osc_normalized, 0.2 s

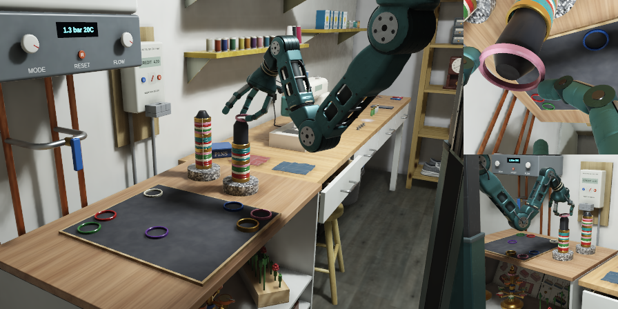R 458 -279 254, 40 14 -91, -33 95 0, 88, tips 0 -67 152, 5 3 149, -73 42 153. Base. Camera 224 960 523, 21 -93 -30, -98 -22 0

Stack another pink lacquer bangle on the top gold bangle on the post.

[0.024, -0.003, 0.009, 0.049, 0.034, 0.001, 0.02, 0.000, 0.000, 0.000, 0.000, 0.000, 0.000, 0.000, 0.000, 0.000, 0.000, 0.000, 0.000]
